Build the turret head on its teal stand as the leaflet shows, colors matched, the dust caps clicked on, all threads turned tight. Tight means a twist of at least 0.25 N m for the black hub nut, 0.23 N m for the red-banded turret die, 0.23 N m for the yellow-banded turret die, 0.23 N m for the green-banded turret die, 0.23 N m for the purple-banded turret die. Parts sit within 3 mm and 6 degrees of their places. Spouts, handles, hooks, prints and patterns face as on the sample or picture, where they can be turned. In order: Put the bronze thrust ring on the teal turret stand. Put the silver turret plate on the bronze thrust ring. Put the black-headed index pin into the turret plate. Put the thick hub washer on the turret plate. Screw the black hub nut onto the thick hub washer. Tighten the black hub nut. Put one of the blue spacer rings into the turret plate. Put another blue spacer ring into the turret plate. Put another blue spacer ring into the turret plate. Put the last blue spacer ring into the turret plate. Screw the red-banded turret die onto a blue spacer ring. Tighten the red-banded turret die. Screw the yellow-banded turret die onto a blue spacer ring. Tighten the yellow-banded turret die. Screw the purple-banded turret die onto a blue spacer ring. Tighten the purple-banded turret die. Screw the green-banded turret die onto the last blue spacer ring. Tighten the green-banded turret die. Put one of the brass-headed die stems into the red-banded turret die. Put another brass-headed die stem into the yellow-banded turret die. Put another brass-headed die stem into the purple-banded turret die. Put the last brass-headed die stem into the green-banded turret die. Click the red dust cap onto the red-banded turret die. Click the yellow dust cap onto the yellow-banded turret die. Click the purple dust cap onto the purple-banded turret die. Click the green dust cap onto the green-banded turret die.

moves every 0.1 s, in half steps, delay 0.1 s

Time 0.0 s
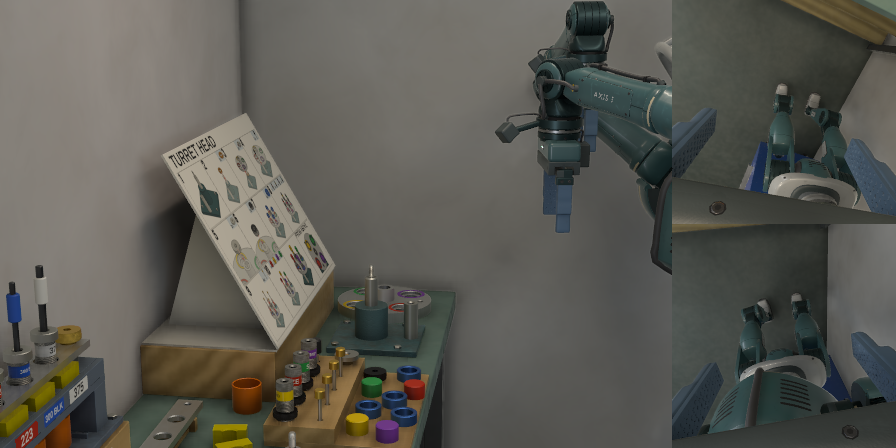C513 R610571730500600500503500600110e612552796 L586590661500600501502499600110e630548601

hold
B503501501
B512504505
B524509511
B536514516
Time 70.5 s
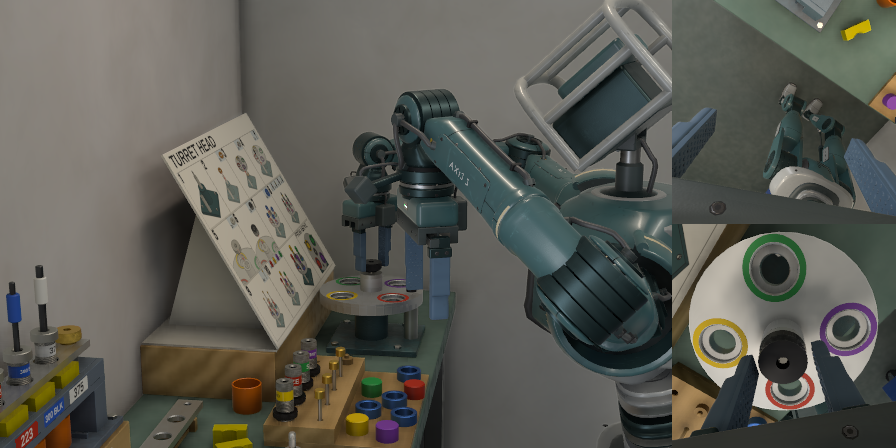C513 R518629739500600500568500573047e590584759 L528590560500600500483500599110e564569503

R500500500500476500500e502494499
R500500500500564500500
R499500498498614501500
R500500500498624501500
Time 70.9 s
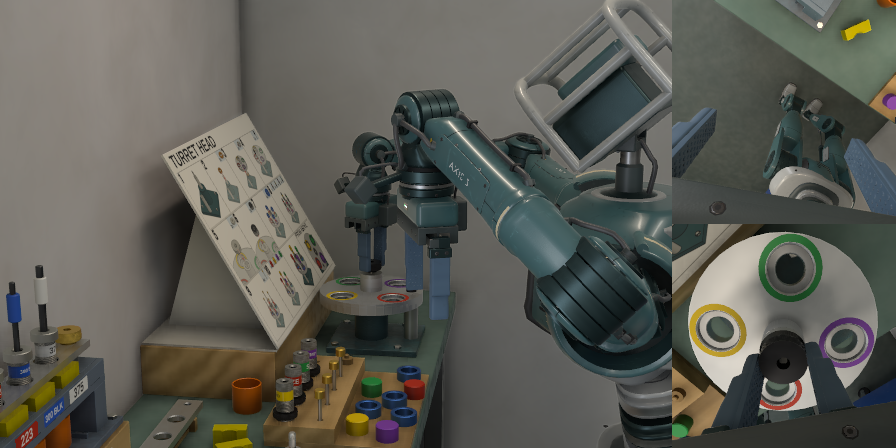C513 R518629739500600500568500574036e590583758 L528590560500600500483500599110e564570503

R500500500498626501500
R503500501498626501490e502492499
R503500501498624501500
R503500501499624503500
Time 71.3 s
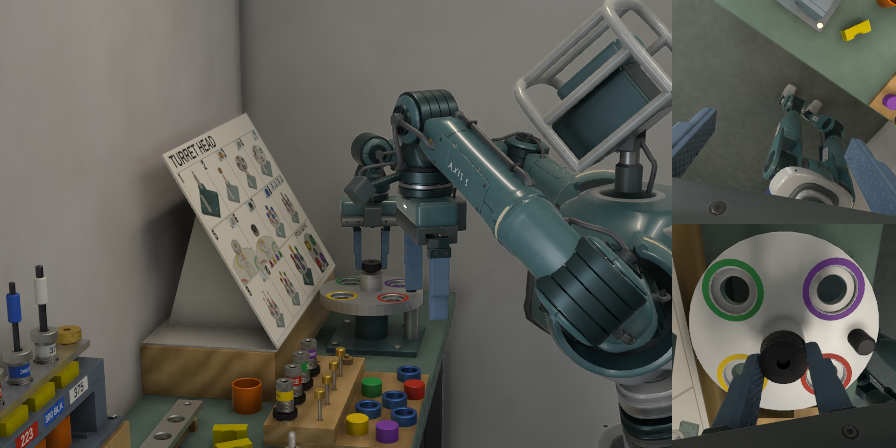C513 R518629739500600500600500492036e589583758 L528590560500600500483500599110e564569503

R504500500501624502500
R505500502500624500500
R505500502500624500500e504492500
R507500501500626500500
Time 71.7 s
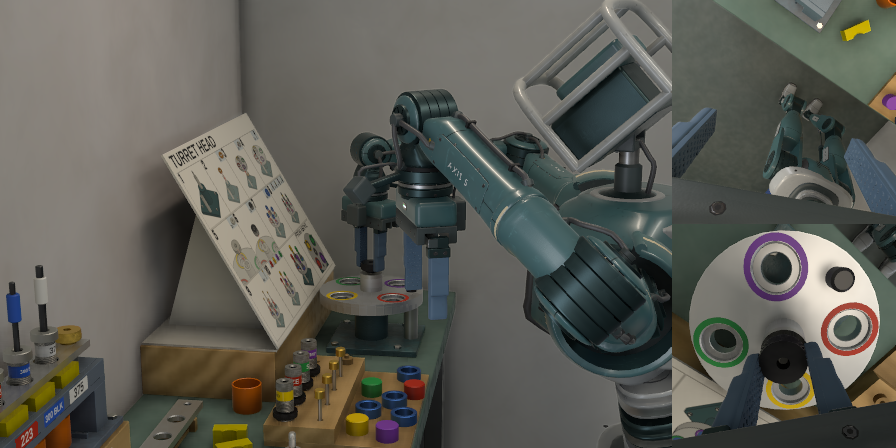C513 R517629739500600500557500418036e589583758 L528590560500600500483500599110e564569503

R506500499500626500500
R508500498500624500500
R508500498500624500500
R507500496497624499500e502492499
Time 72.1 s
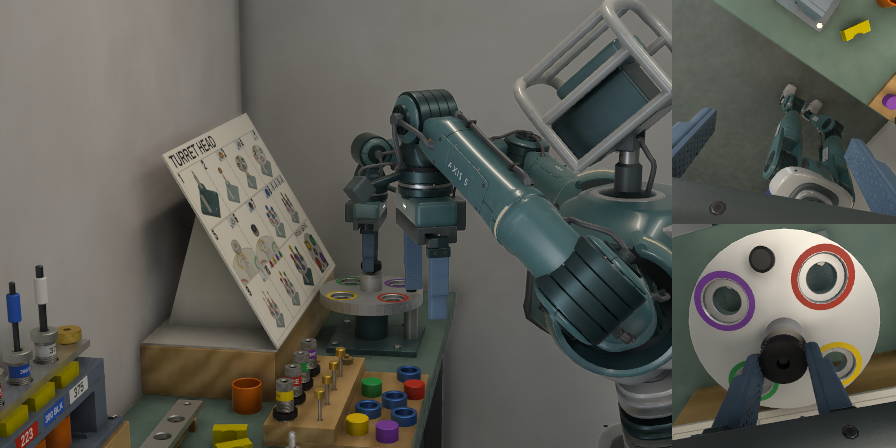C513 R517630740499600501470500404036e590582758 L528590560500600500483500599110e564569503

R509500495497624499500
R509500495497622499500
R506500494497622499500
R506500494497624502500
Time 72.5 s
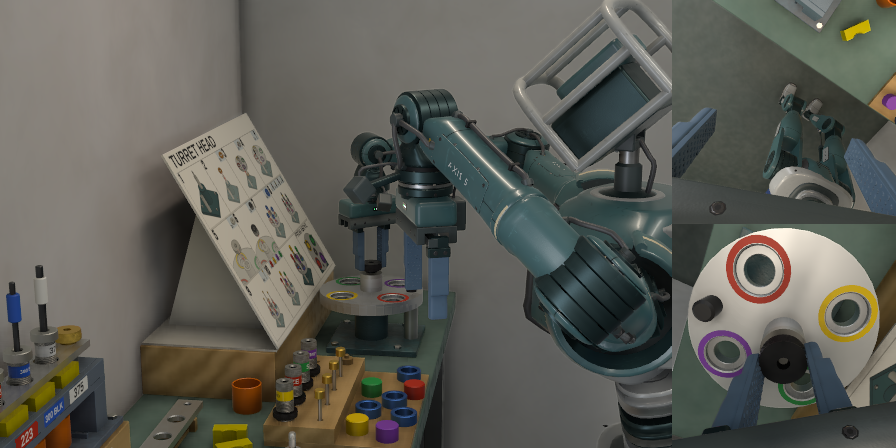C513 R517630740500600501407501463036e590581758 L528590560500600500483500599110e564569503

R505500493497624502500e504494500
R505500493497624502500e504492500
R503500494499624503500e504494500
R503500494499616503500
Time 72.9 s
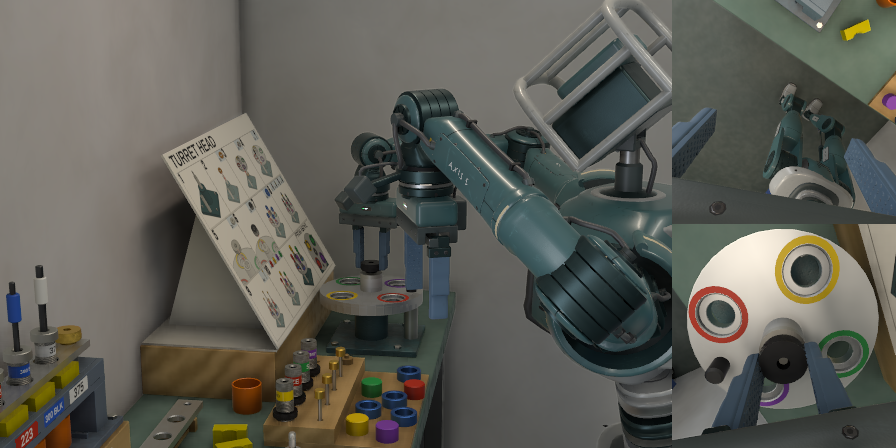C513 R518630740501600500414500550036e590580758 L528590560500600500483500599110e564569503

R502500495499572503500
R502500495499528503500
hold
hold
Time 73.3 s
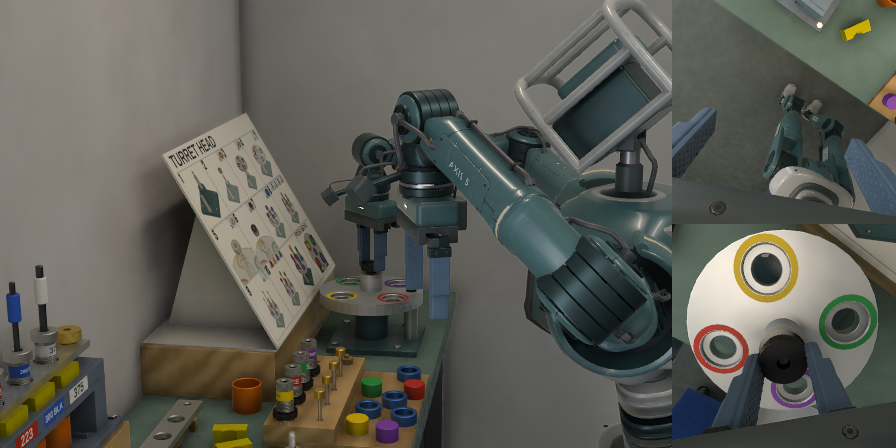C513 R518630740500600500443500582036e590580758 L528590560500600500483500599110e564569503

R500500500500500500500
hold
hold
hold
R501500497500448500511
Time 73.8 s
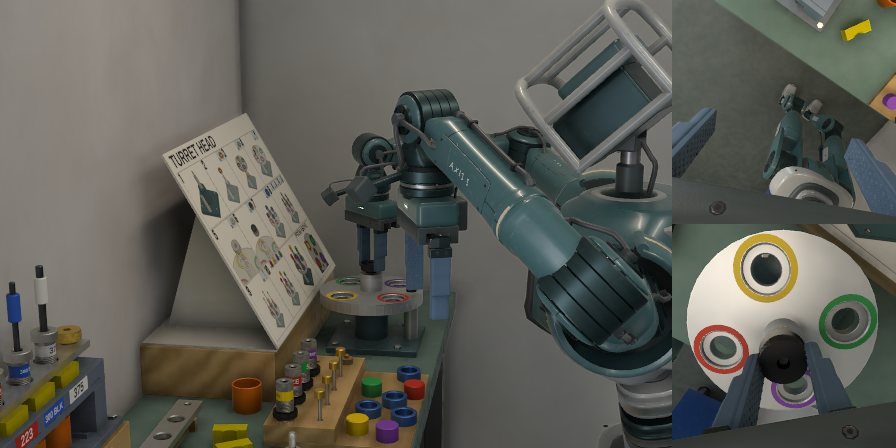C513 R518630740500600500443500582036e590580758 L528590560500600500483500599110e564569503

R500500496500400500500
R501500497500376500500
R502500499502376499500e500500500
R500500500502376499500
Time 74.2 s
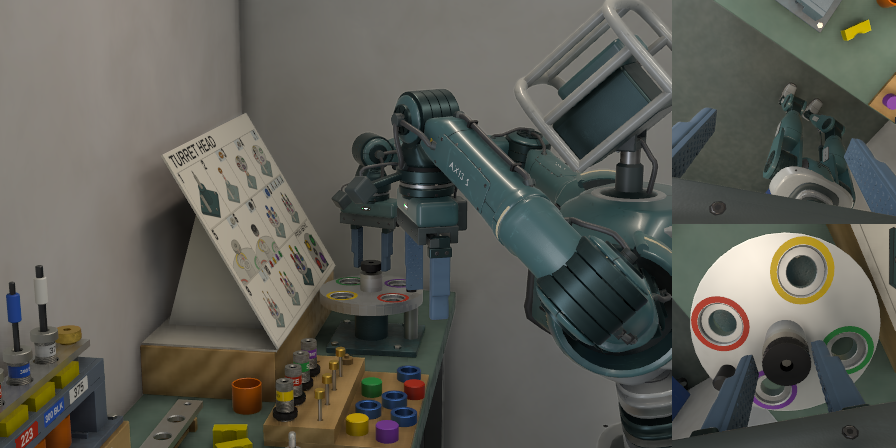C513 R518630739500600500408500539047e590581758 L528590560500600500483500599110e564569503

R499500498500376500500
R500500500500376500500
R500500500500374500500e500502500
R500500500502376499500
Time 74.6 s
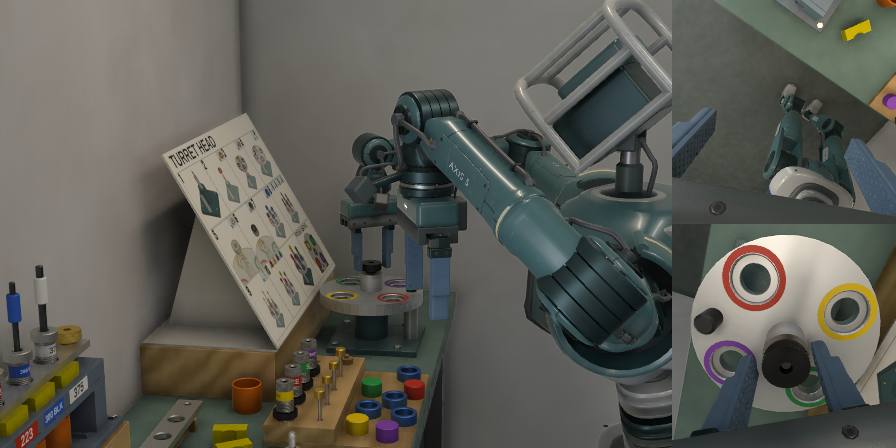C513 R518630739500600500412500452047e590582758 L528590560500600500483500599110e564569503

R500500500502376499500
R500500500500374500500
R500500500500374500500e500500500
R500500500502376499500
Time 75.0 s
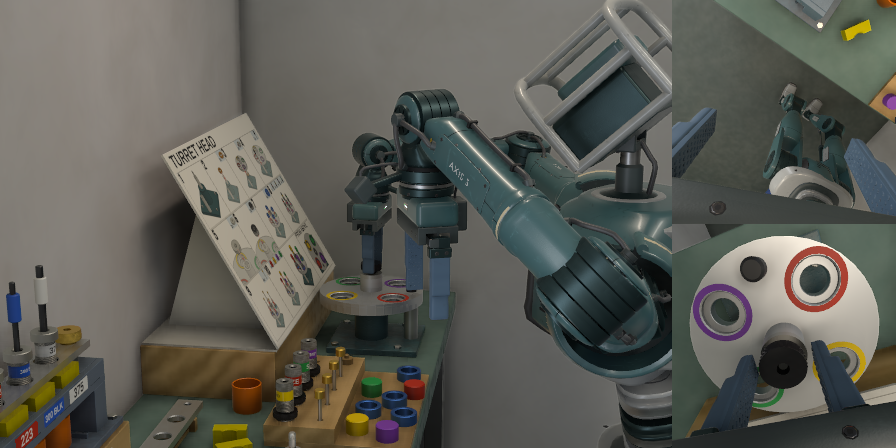C513 R518630739500600500482500402047e590583758 L528590560500600500483500599110e564570503

R500500500502376499500
R500500500500376500500
R500502500499376498500e500500500
R500500500502376499500
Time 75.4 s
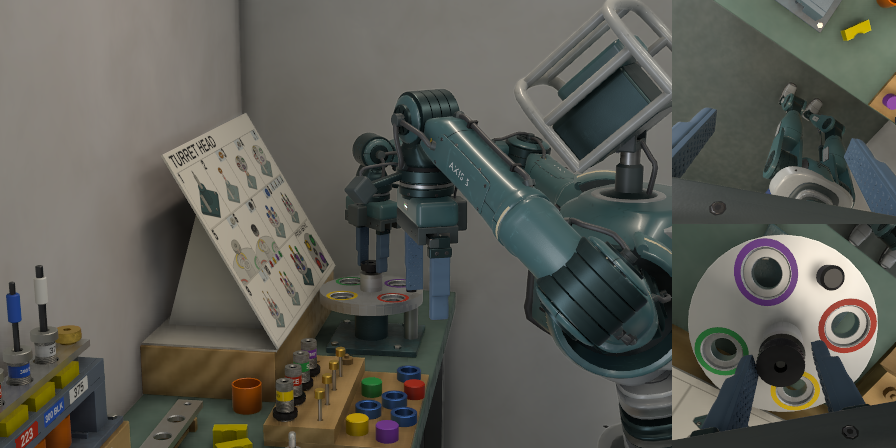C513 R518630739500600500566500425047e590583758 L528590560500600500483500599110e564570503

R500500500502376499500
R500500500502374499500
R498500501500376500500e500500500
R500500500500376500500
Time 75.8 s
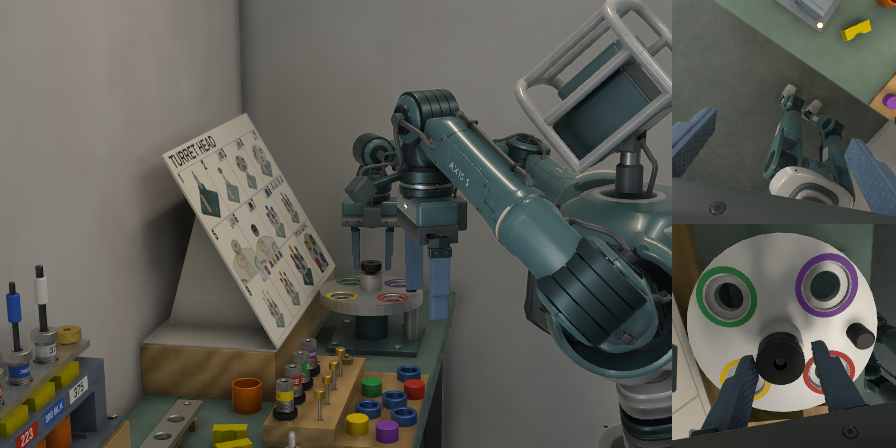C513 R518630739500600500600500504047e590584758 L528590560500600500483500599110e564570503

R500498500500378500500
R500500500501376497500
R500500500502392499482
R499502498500474500500e500498500
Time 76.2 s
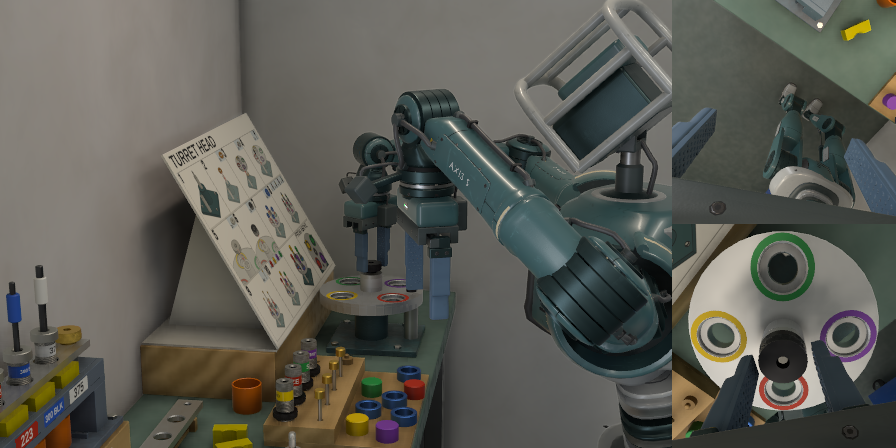C513 R518629739500600500559500580047e590584759 L528590560500600500483500599110e564570503

R500500500500566500500
R499500498500614500500
R500500500498622501500e502492499
R500500500498626501500
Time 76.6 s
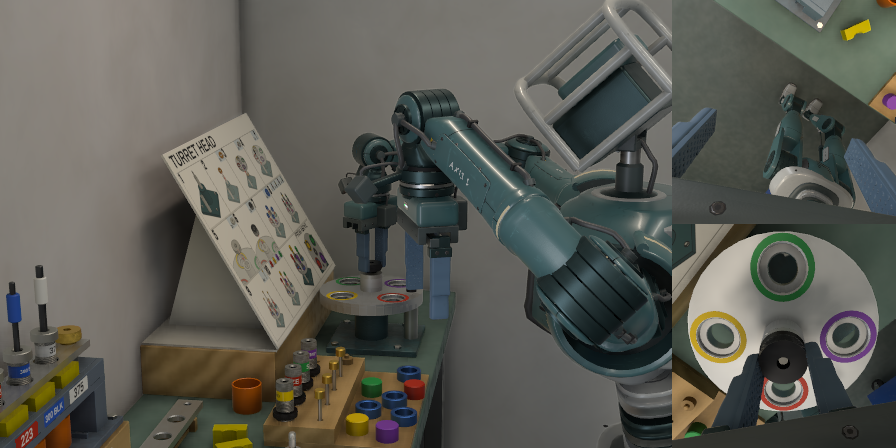C513 R518630739500600500576500565036e589584759 L528590560500600500483500599110e564569503

R500500500498626501490
R503500501498624501500
R503500501499624503500
R504500500499624503500e507494501
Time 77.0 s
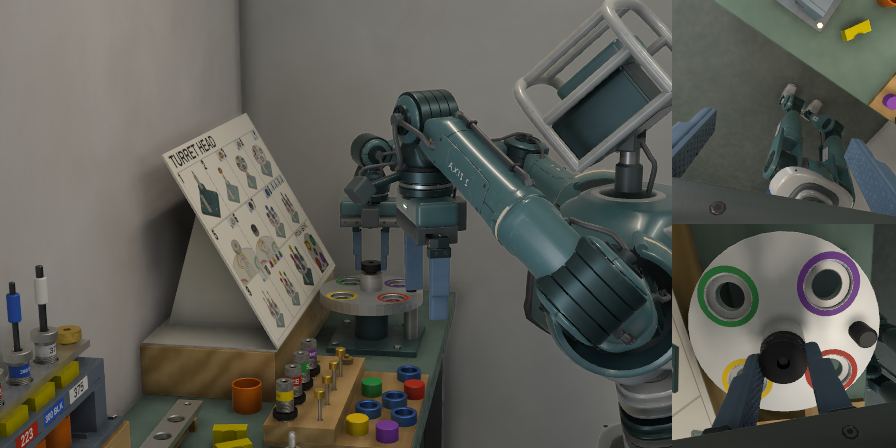C513 R517630739501600500598499481036e589583758 L528590560500600500483500599110e564569503

R504500500499624503500
R504500500501624502500
R507500501501624502500
R506500499501626502500
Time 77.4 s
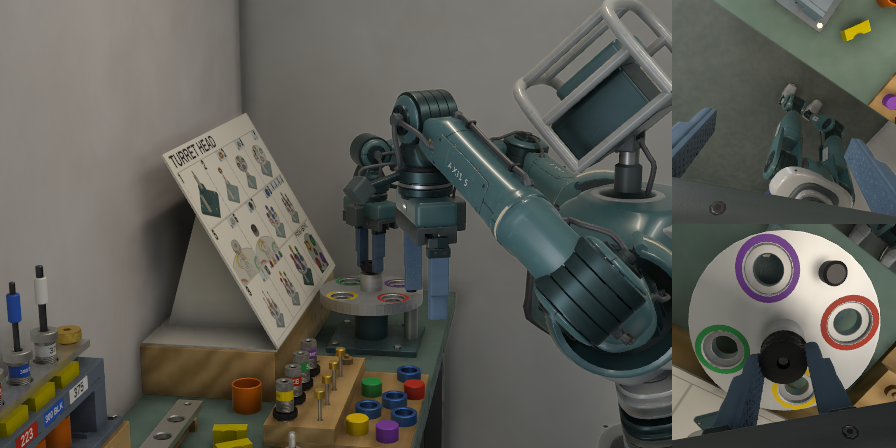C513 R517630739500600500547500412036e589582758 L528590560500600500483500599110e564570503

R508500498500624500500e504492500
R508500498500622500500
R509500495500622500500
R509500495498624501500
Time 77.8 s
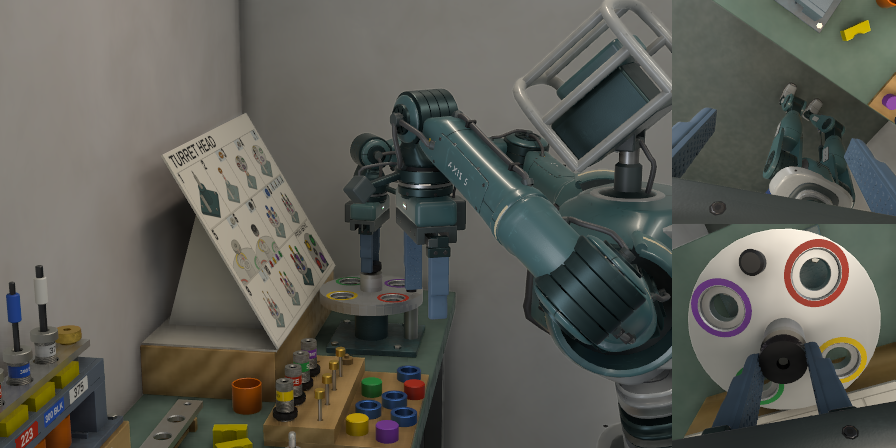C513 R517630740500600500460500408036e589581758 L528590560500600500483500599110e564569503

R508500493498624501500
R508500493498624501500e504494500
R505500493497626502500e504492500
R505500493497624502500e504494500
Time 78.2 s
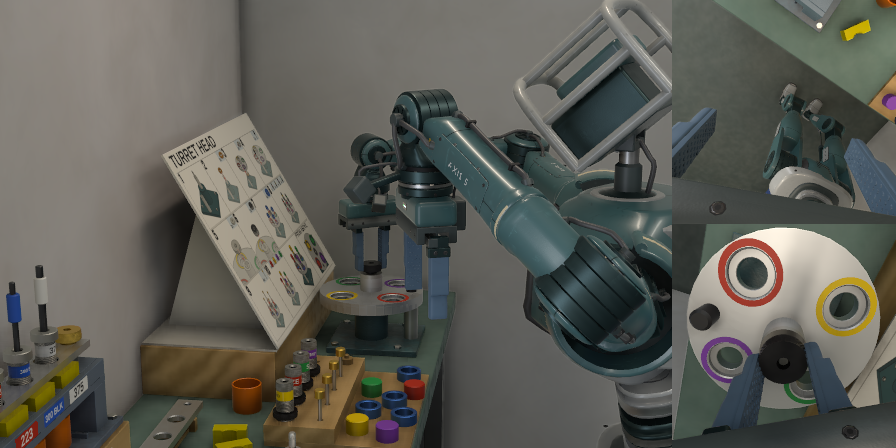C513 R517630740500600501403501474036e590581758 L528590560500600500483500599110e564569503

R505500493497624502500
R503500494497624504500
R503500494497616504500
R502500495499574503500
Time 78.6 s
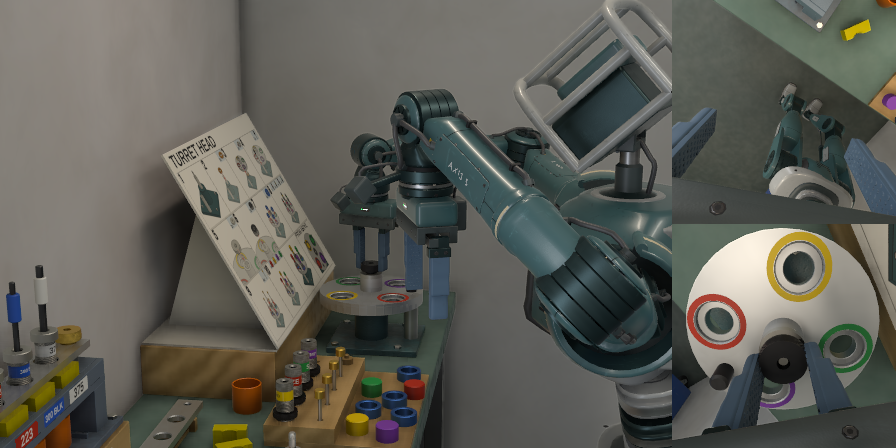C513 R518630740501600500419501559036e590580758 L528590560500600500483500599110e564570503

R502500495499528503500
R500500500500500500500
hold
hold
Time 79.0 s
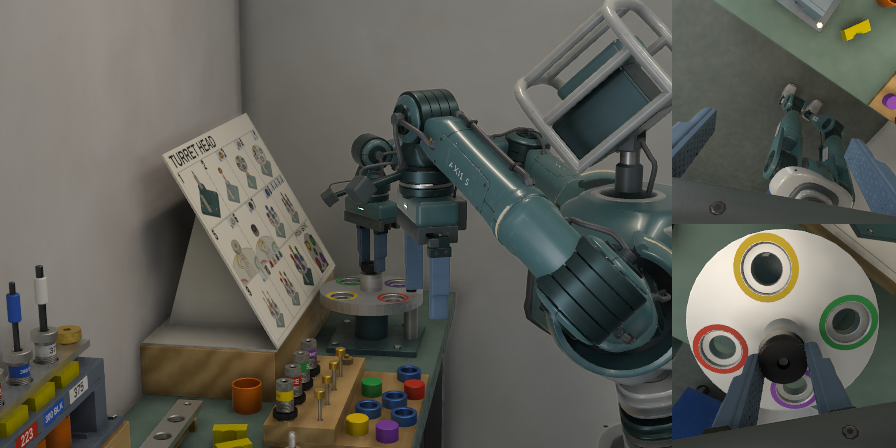C513 R518630740501600500442500582036e590580758 L528590560500600500483500599110e564569503

hold
hold
R499500498500498500511
hold
hold
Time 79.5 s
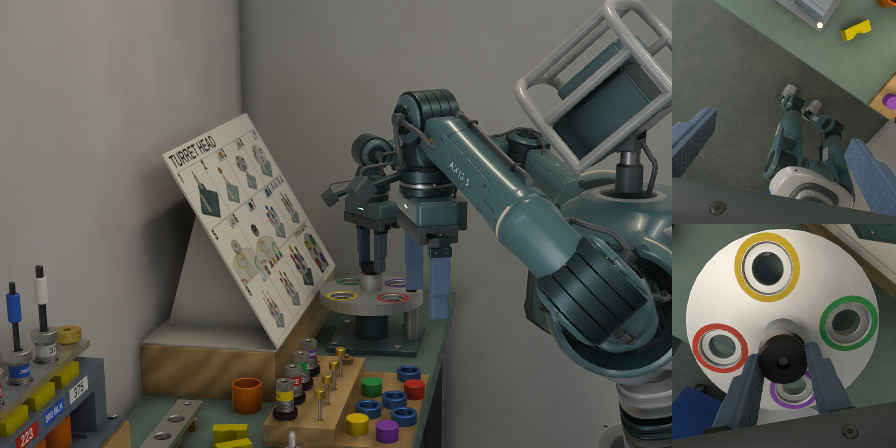C513 R518630740501600500441500581038e590580758 L528590560500600500483500599110e564569503

hold
hold
R501500502500476500500
R500500500500438500500
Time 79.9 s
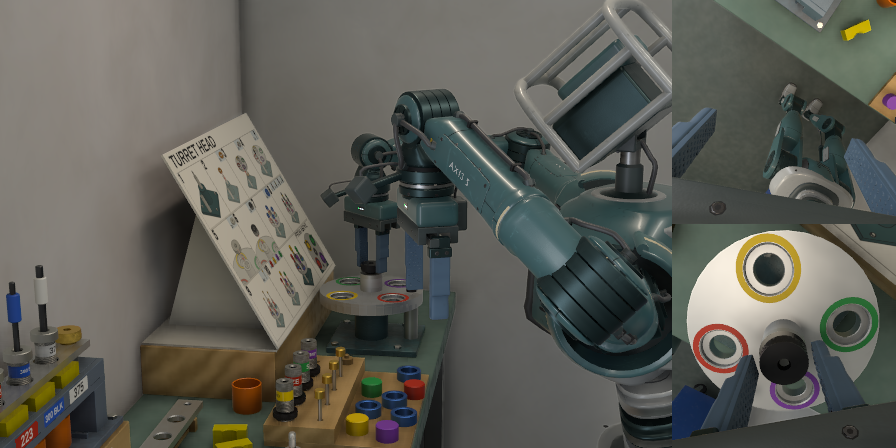C513 R518630740501600500440500580047e590580758 L528590560500600500483500599110e564569503

R500500500502412499500
R500498500502406499500
R500500500500404500500
R500500500500404500460e503500501
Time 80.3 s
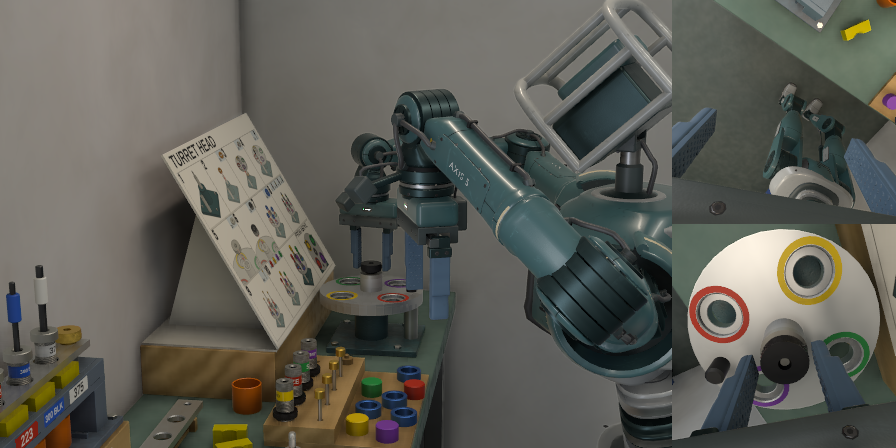C513 R518630740501600501405500530047e589581758 L528590560500600500483500599110e564569503

R500500500500428500460
R500500500500466500460
R503500498499490498463
R504500500500500500500
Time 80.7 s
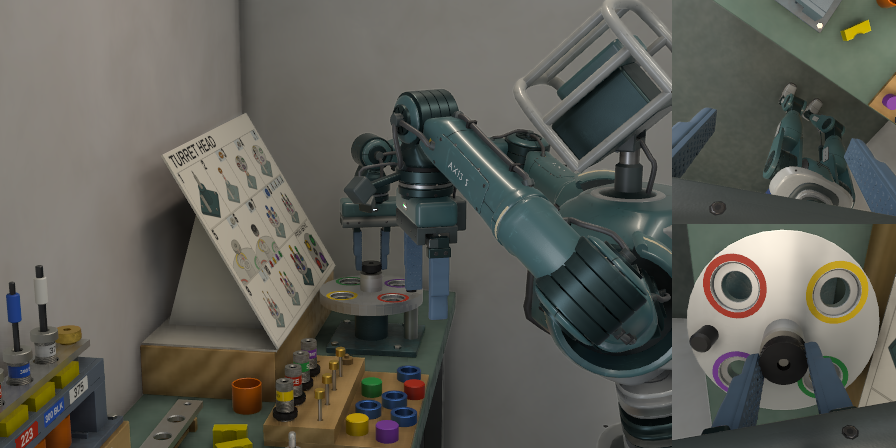C513 R518630740500600501401500489036e590582758 L528590560500600500483500599110e564569503

R504500500500522500500
R504500500500556500500
R504500500500582500500
R503500498500590500500e499494498
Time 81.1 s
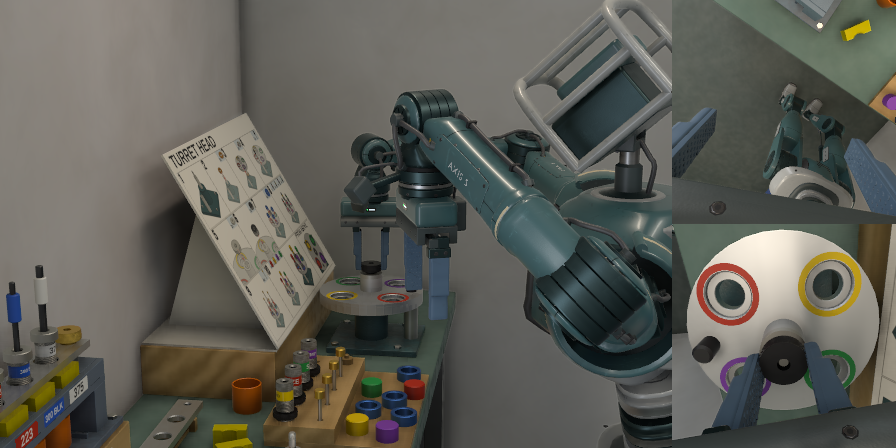C513 R518630740500600501401500512036e590582758 L528590560500600500483500599110e564569503

R502500499500570500500
R502500499500538500500
hold
hold
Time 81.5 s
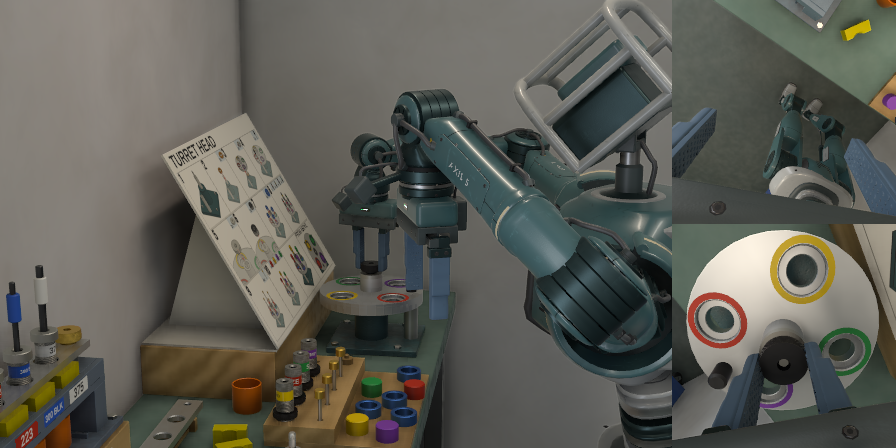C513 R518630740501600501411500546036e589581758 L528590560500600500483500599110e564570503

R503500501500508500510
hold
hold
hold
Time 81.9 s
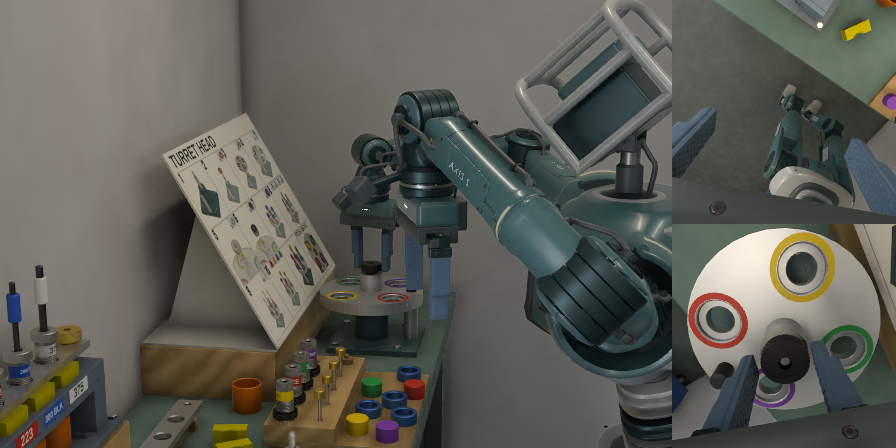C513 R518630740501600501412500548046e590581758 L528590560500600500483500599110e564570503

R500496500
R501480497
R501464493500490500500
R506460478500458500500
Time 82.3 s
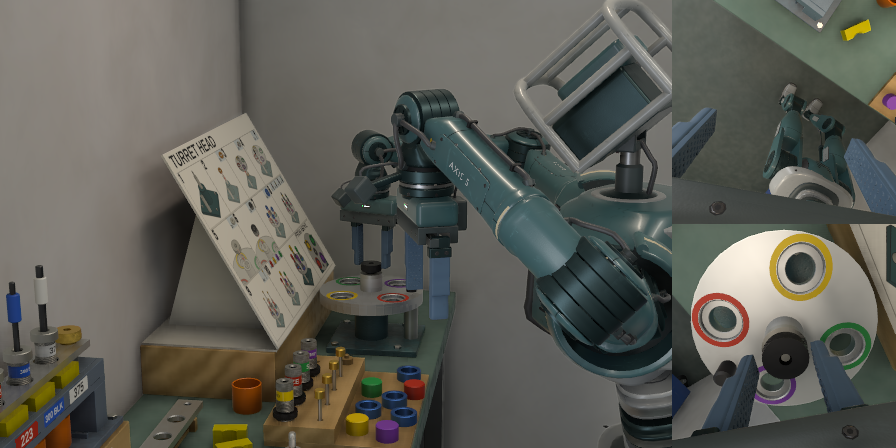C513 R518627739501600501413500549046e590581758 L528590560500600500483500599110e564570503

R511468462500426500503
R511484450500408500500
R512500448499400498500e494494497
R514512447501398497500e495498498
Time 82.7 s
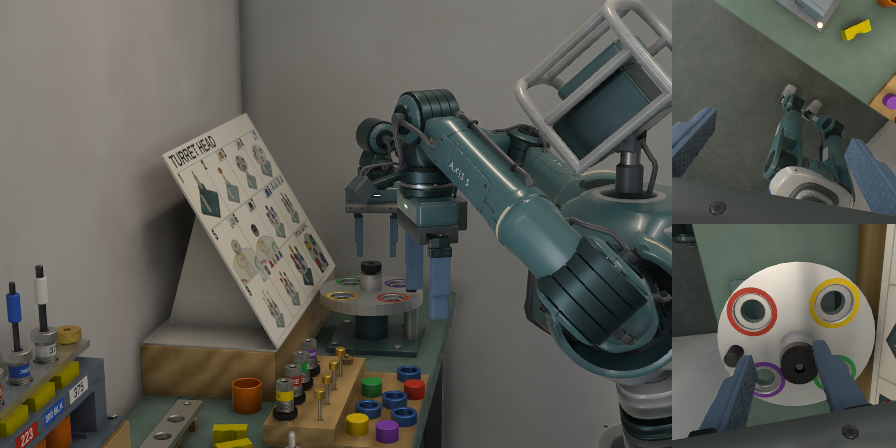C513 R520622731500600501400500497049e589579757 L528590560500600500483500599110e564570503

R514516447500396500500e495500498
R514520447500398500500e493506499
R514524447500398500500e489504497
R514528447500398500500e486504496
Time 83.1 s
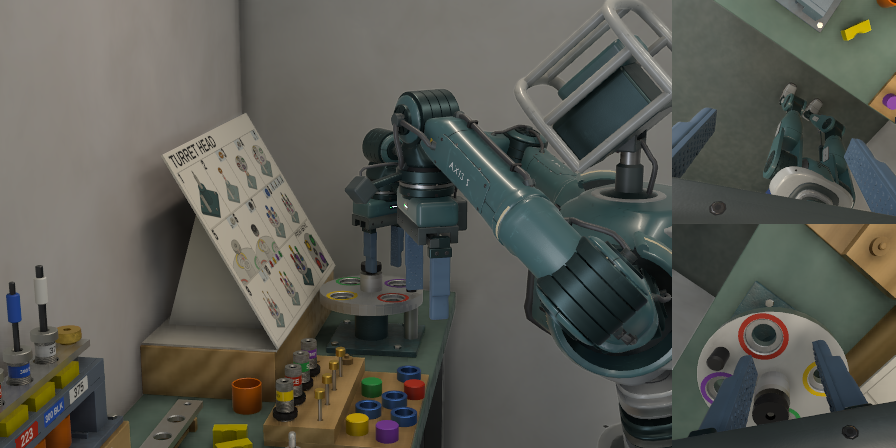C513 R523625720500600501429501430049e588579757 L528590560500600500483500599110e564570503

R514528447500398500500e486502496
R515530446500398500500
R515530446499396498500
R514530447499396498500
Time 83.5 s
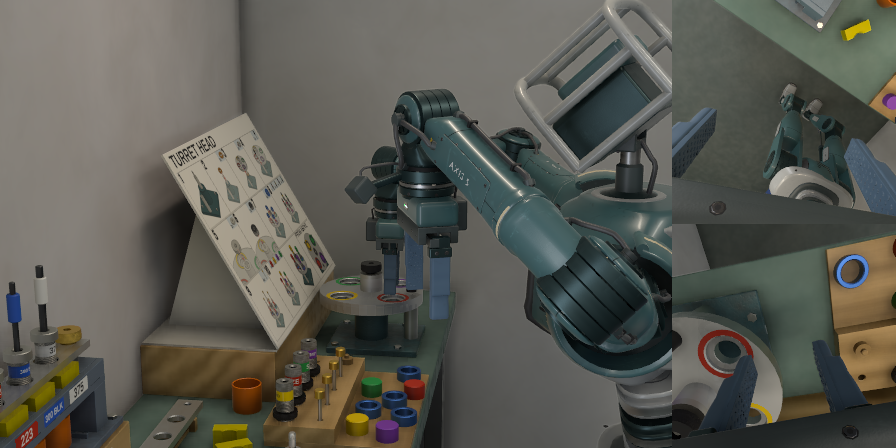C513 R526632709499600501495501400049e585580756 L528590560500600500483500599110e564569503

R514528447500398500500
R514530447500400500500e475504491
R514530447500398500500e470502487
R514530447500398500500e470502487
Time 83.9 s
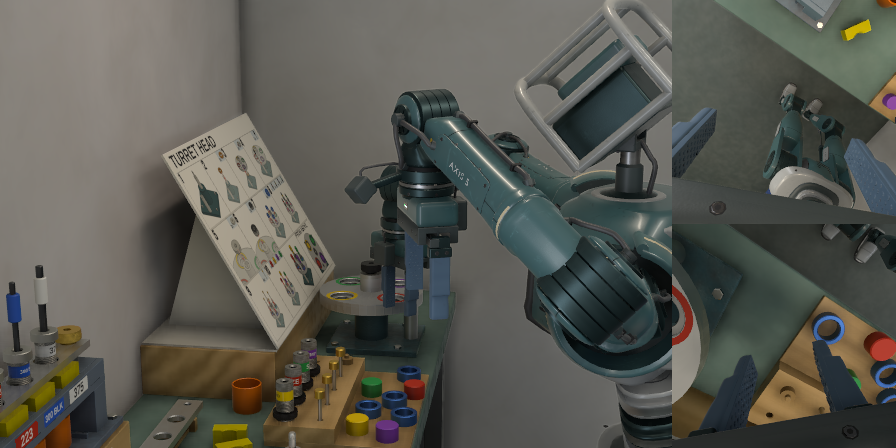C513 R529638697499600500565501424049e579582754 L528590560500600500483500599110e564569503

R515532448500402500500
R513540454500410500500
R511548462500424500500
R506546478500456500500
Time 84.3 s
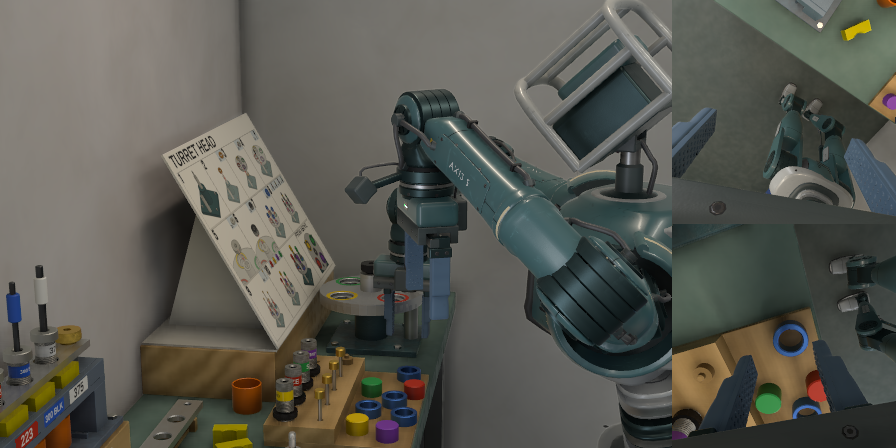C513 R531646687499600500598501482049e572583751 L528590560500600500483500599110e564570503

R503538489500480500500
R501522497
R500508500
hold
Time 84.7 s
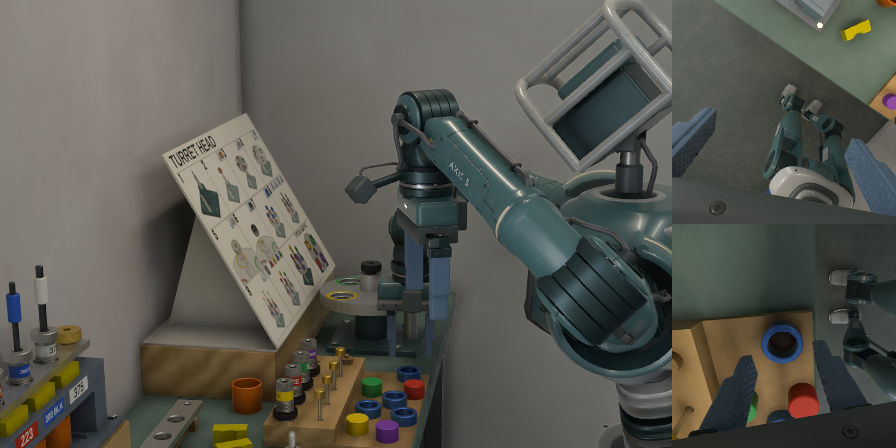C513 R532652685499600500600501496049e568587750 L528590560500600500483500599110e564570503

hold
R498510501
R498520501500498500500
R497528499499496498500
R497530499500494500500
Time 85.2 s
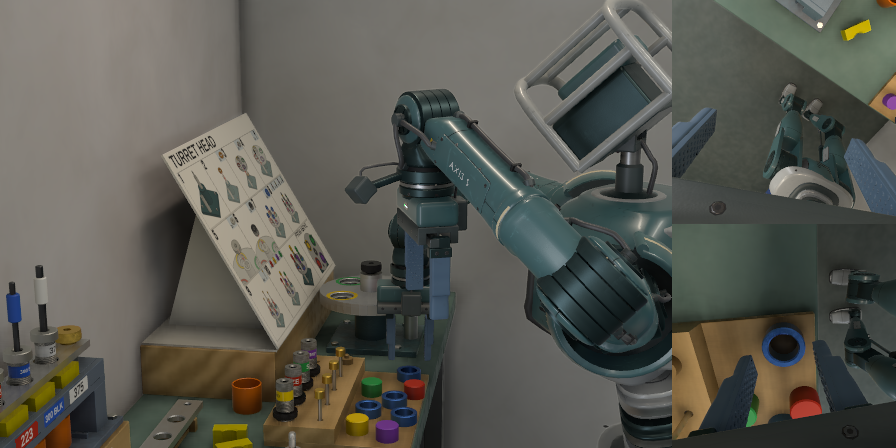C513 R532654685499600500600501497049e568588750 L528590560500600500483500599110e564570503

R498528501
R500522500
R500512500
hold
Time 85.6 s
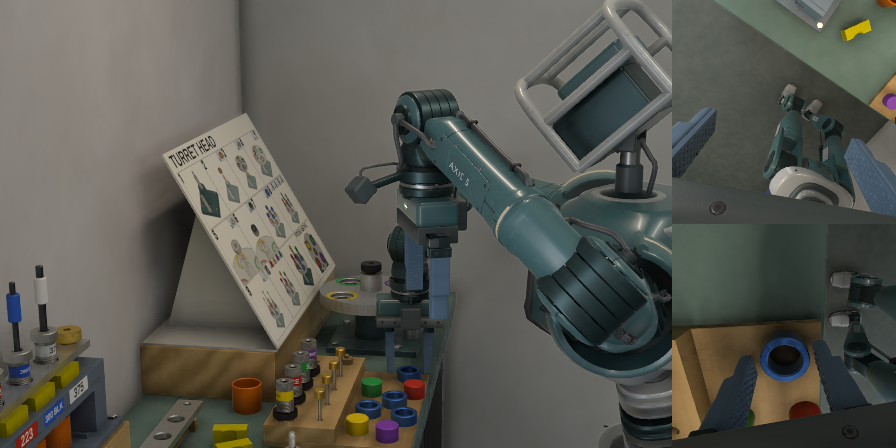C513 R531660685499600500600501499049e567590749 L528590560500600500483500599110e564570503

hold
hold
R500500500500500500482
hold
hold
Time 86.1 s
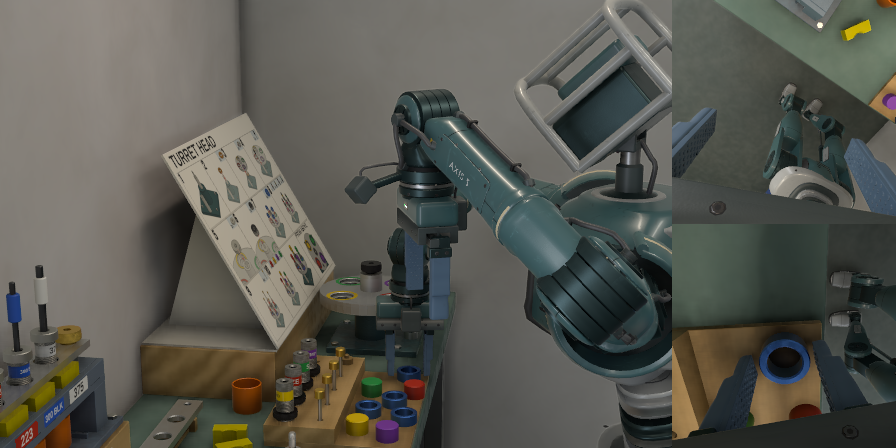C513 R531660685499600500600501499045e567591749 L528590560500600500483500599110e564570503

hold
R499492503
R500474504e505484502
R498454517e518476508
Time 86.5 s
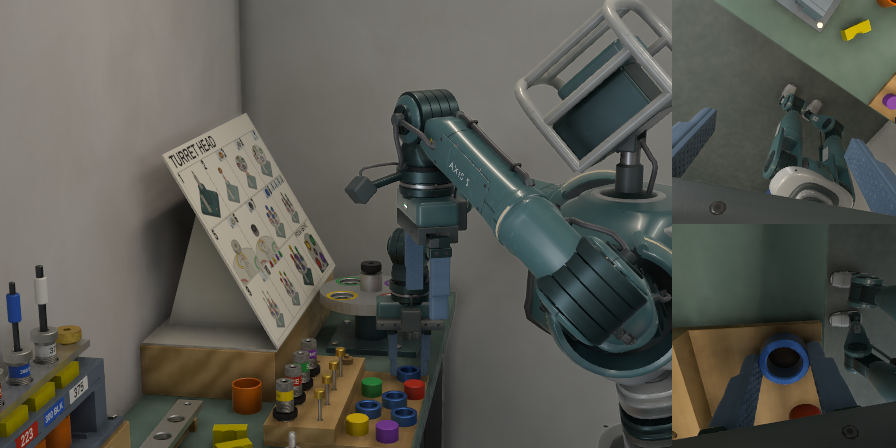C513 R531660685499600500600501499039e567591749 L528590560500600500483500599110e564570503

R495436535e535472517
R492426555
R492420567
R491426574
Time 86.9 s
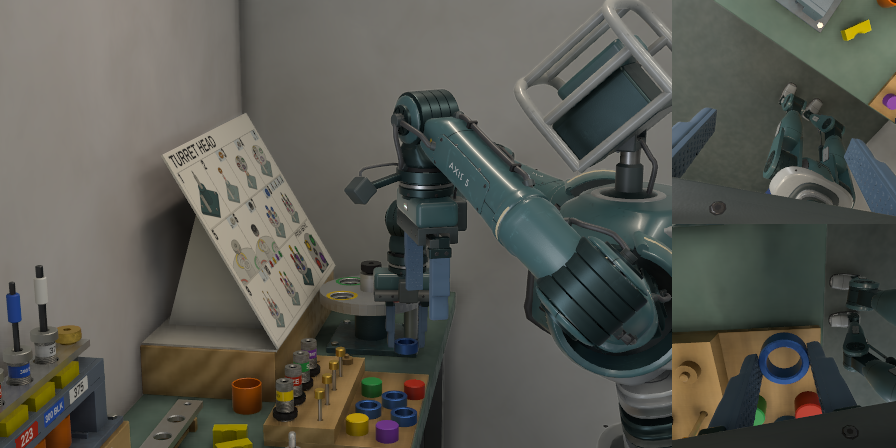C513 R530648692499600499600501499039e574585753 L528590560500600500483500599110e564569503

R491430578
R488434585
R488442589
R490460588
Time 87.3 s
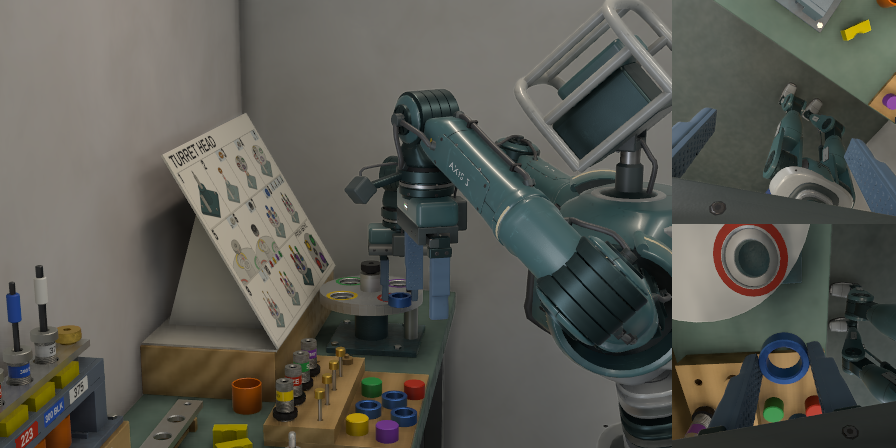C513 R529633708499600499600501499039e586584757 L528590560500600500483500599110e564569503

R490480581
R492504559
R496524530
R498528508
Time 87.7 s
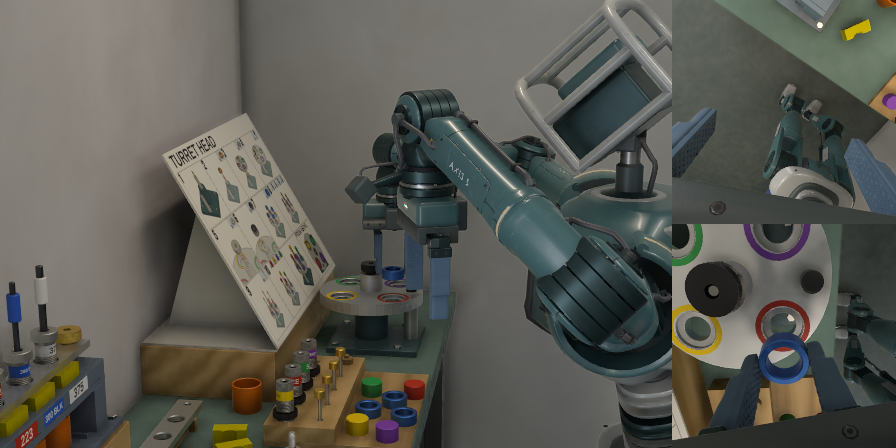C513 R527628725500600499600500499039e592585759 L528590560500600500483500599110e564569503

R500516500
R500504500
hold
hold
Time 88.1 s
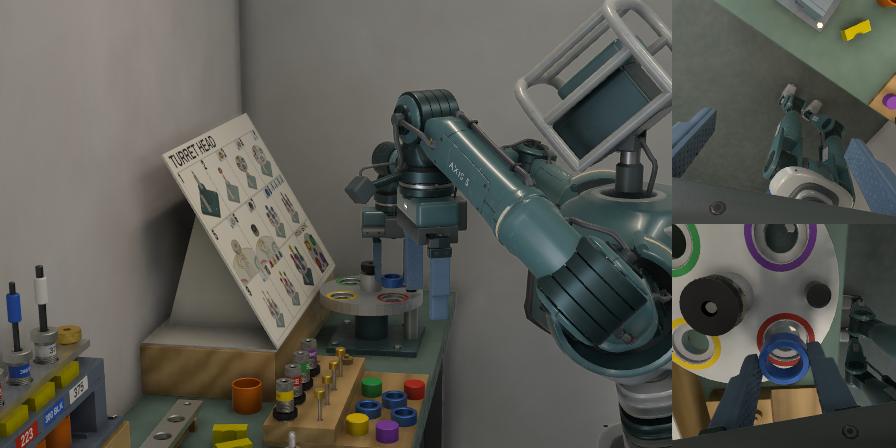C513 R527631726499600499600501499039e593586760 L528590560500600500483500599110e564569503

R500512500e502494499
R503524501
R503526501
R502522499
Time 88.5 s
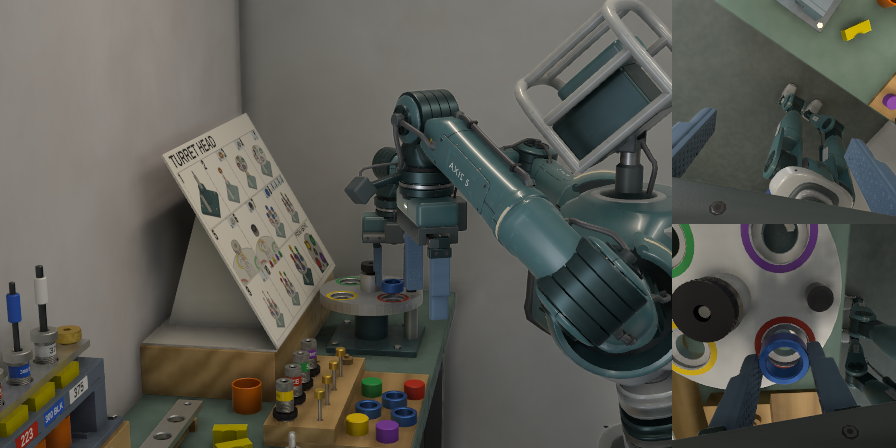C513 R527635726499600499600501499039e593586760 L528590560500600500483500599110e564570503

R502520499
R500518500
R500512500
hold
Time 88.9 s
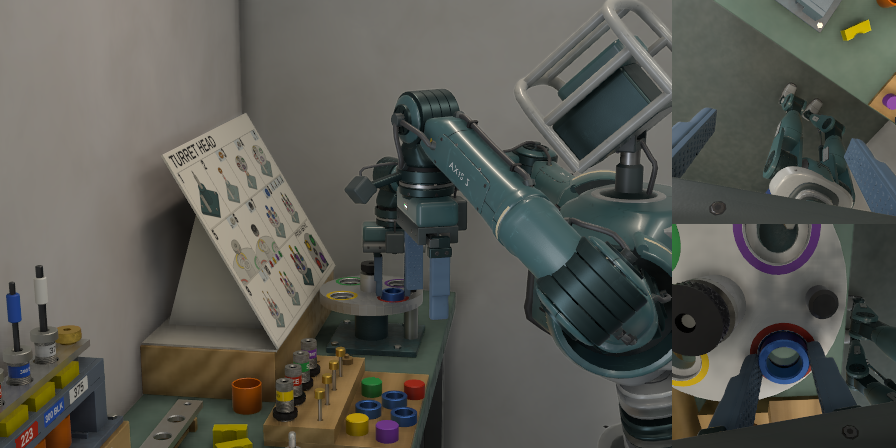C513 R527639726499600499600501499039e594587760 L528590560500600500483500599110e564570503

hold
hold
R500498500500500500510
R500500500500500500509
R500500500
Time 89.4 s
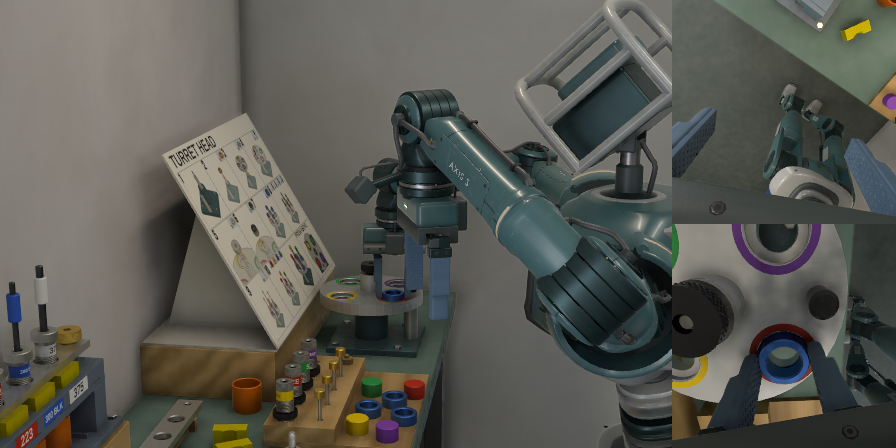C513 R527639726499600499600501499045e594588760 L528590560500600500483500599110e564570503

hold
R500490500
R499476498
R499468478
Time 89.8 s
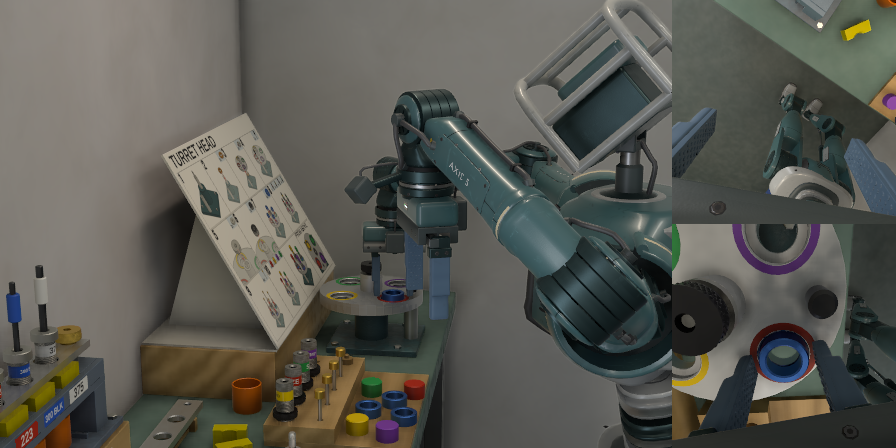C513 R527637726500600499600500499048e594587760 L528590560500600500483500599110e564570503

R498470448
R497484421
R496500406
R496514399e438482475
